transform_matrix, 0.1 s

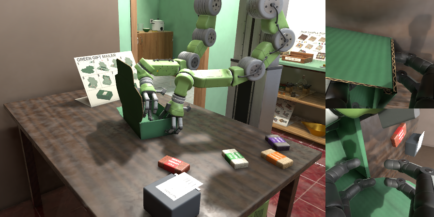R 563 103 111, 22 72 -66, 5 67 74, 40, tips 18 -41 140, 18 15 131, -18 15 131, -18 -16 131. L 472 92 14, 29 -8 -95, -7 99 -10, 11, tips 18 24 130, 18 -3 131, -18 -11 128, -18 18 131. Base. Camera 1002 1071 544, -43 -83 -35, -89 45 2
right matrix: -0.974 0.050 0.221 0.563 0.198 0.668 0.718 0.103 -0.112 0.743 -0.660 0.111; gripper: 0.040; thumb: 0.018 -0.041 0.140; index: 0.018 0.015 0.131; middle: -0.018 0.015 0.131; ring: -0.018 -0.016 0.131
left matrix: -0.954 -0.068 0.294 0.472 -0.095 0.992 -0.079 0.092 -0.286 -0.103 -0.953 0.014; gripper: 0.011; thumb: 0.018 0.024 0.130; index: 0.018 -0.003 0.131; middle: -0.018 -0.011 0.128; ring: -0.018 0.018 0.131
base: 0.000 0.000 0.000

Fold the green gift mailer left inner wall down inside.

right matrix: -0.974 0.044 0.223 0.561 0.195 0.666 0.720 0.103 -0.117 0.745 -0.657 0.112; gripper: 0.017; thumb: 0.018 -0.016 0.131; middle: -0.018 0.014 0.131; ring: -0.018 -0.015 0.131
left matrix: -0.953 -0.067 0.296 0.471 -0.094 0.992 -0.080 0.092 -0.289 -0.104 -0.952 0.015; gripper: 0.026; thumb: 0.018 0.025 0.130; index: 0.018 -0.018 0.131; middle: -0.018 -0.020 0.130; ring: -0.018 0.023 0.131
